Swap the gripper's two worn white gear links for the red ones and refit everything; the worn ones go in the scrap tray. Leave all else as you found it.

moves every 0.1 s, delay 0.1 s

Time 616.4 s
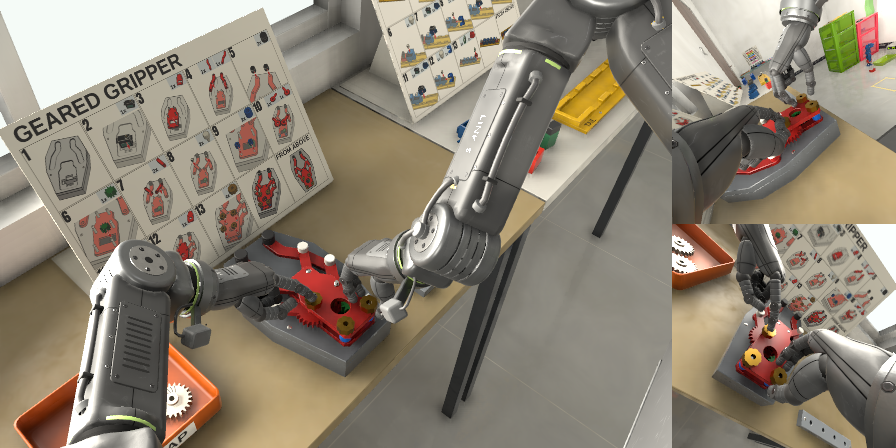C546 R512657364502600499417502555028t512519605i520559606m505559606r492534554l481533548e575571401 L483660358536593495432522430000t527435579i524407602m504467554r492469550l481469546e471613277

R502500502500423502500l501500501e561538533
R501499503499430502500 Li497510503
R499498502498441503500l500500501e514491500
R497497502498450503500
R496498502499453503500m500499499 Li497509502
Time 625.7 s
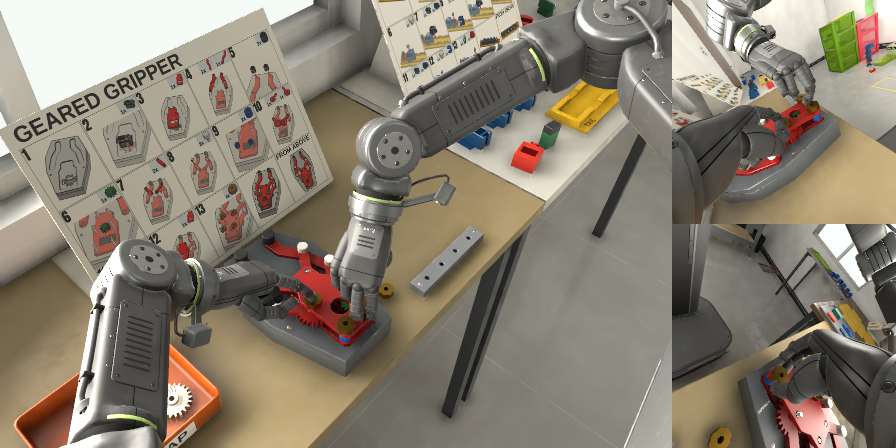C546 R512658365501600502444502417009t512529603i520551605m505551604r491534552l483534547e585585409 L483660358536593495432522430000t527435579i523410603m504467554r492469550l481469546e471613277

R500499499499558502500t502510497m500497499r500500498l500500498e494430474
R501499498499546501500t502512496i498494498m500496498r500500498e488443474 Li498506502
R503499497498535501500t502510497i499494499m500498500r500501498l500500498e497476489 Li499504501
R502499497498528500500t503507498i499495499m500498500r500501498 Li499503501
R501499498499526501500t504504499i499496499m500499500r500501498l500501498 Li499502501
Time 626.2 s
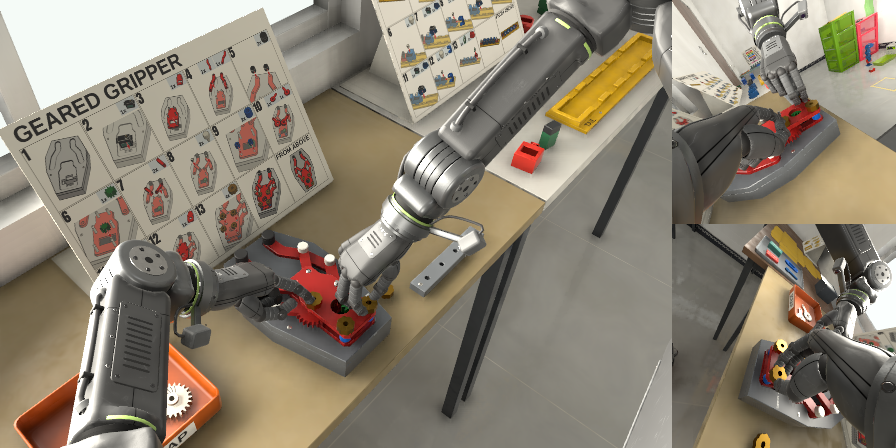C546 R513658365501600500407501462008t508530603i520550605m505550604r492534549l482534544e585569403 L483661359536593495432522430000t527435579i524411603m504467554r492469550l481469546e471614277

R500499499500527501500t505504500i499498500r500501499l500501499 Li499501501
R500499499501534501500t505502500m500500501l500501500 Li499500500
R500500499501549500500t504502500r500501501l500500501e490528507
R499500500501564500500t502502500i500499500m500501500r500500502l500499502 Li499501500
R499500500501574501500t501501500i500499499r500499503l501499503e451512488 Li499501500
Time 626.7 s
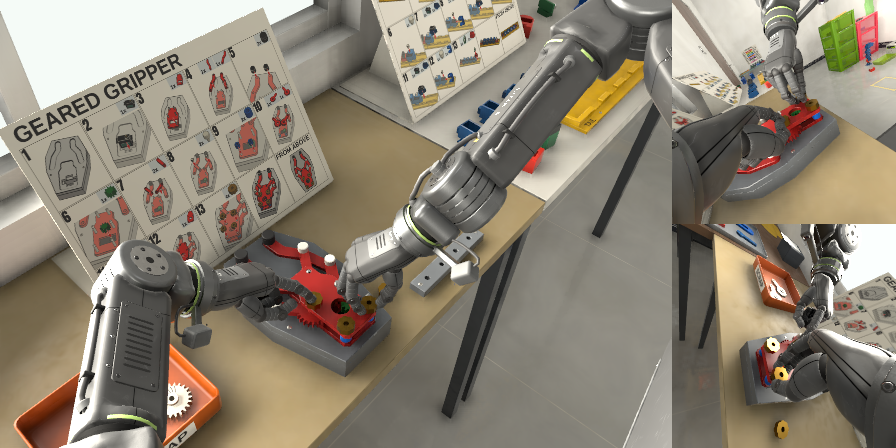C546 R513658364502600499401502512012t512527604i520550606m505552605r492535549l482534544e585580408 L483661358535593494432521430000t527435579i524408602m504467554r492469550l481469546e471613277

R499500500502578501500t501502500i500498499m500499499e433489470
R499500500502579501500r500499502l500500502e423464449 Li499501501
R500499500503568501500t501502500i499500500m500499500r500500502e432457443 Li500501501
R500499500503546500500t501502499i499502500l500500501
R501499501503524500500i499498500m501498500 Li500501500
